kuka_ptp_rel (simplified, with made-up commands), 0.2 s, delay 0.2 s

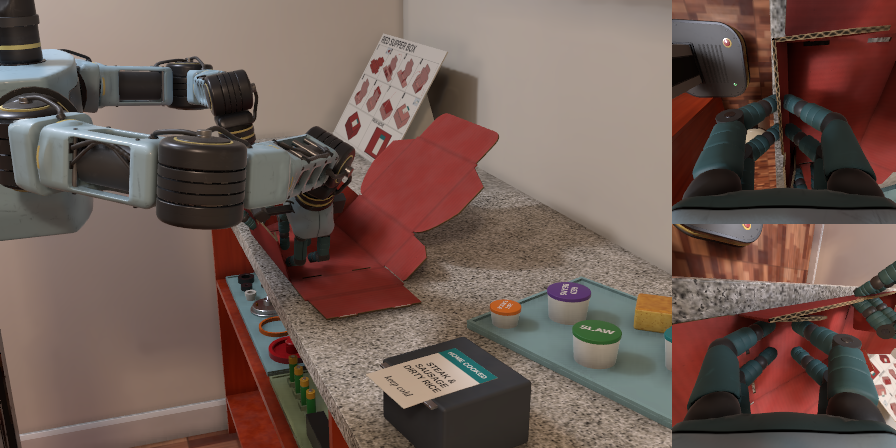R joints 89 54 -99 110 113 -56 -51, 434 -85 922, -7 57 -82, -10 81 57, 16, tips 19 -16 131, 19 16 131, -19 16 131, -19 -16 131. L joints 81 30 -82 119 78 -97 -91, 385 47 938, 12 1 -99, 99 2 12, 0, tips 19 5 130, 19 -8 130, -19 -6 130, -19 7 130. Torso joints 672. Base. Camera 178 -1279 1389, 24 91 -33, 96 -27 -3

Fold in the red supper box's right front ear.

R: PTP_REL {A1 0.00, A2 0.00, A3 0.09, A4 -0.25, A5 0.16, A6 -0.16, A7 -0.24}
R: GRIP(22.8)
R: SET_thumb({thumb_x 0.0, thumb_y -3.2, thumb_z 0.4})
R: SET_index({index_x 0.0, index_y 3.9, index_z -0.1})
R: SET_middle({middle_x 0.0, middle_y 2.6, middle_z 0.3})
R: SET_ring({ring_x 0.0, ring_y -2.8, ring_z 0.8})
L: SET_middle({middle_x 0.0, middle_y -0.1, middle_z -1.4})
